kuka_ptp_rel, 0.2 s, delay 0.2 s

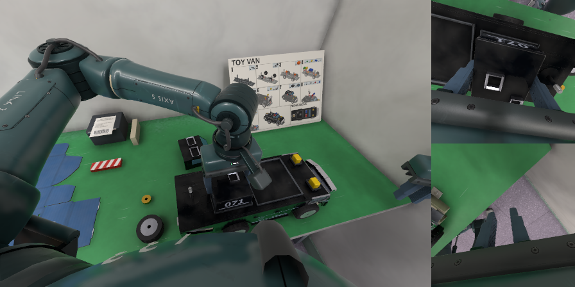R joints 96 71 -103 103 -91 82 31, 433 -381 114, 1 -1 -100, 0 -100 1, 23. L joints 94 27 -94 123 -87 86 125, 326 52 151, 0 0 -100, -49 87 0, 83. Torso joints 382. Base. Head 16 46. Camera 107 22 511, 67 19 -72, 27 -96 0

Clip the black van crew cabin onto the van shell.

R: PTP_REL {A1 -0.03, A2 -0.01, A3 -0.02, A4 -0.03, A5 -0.01, A6 -0.05, A7 -0.02}
L: GRIP(98.0)
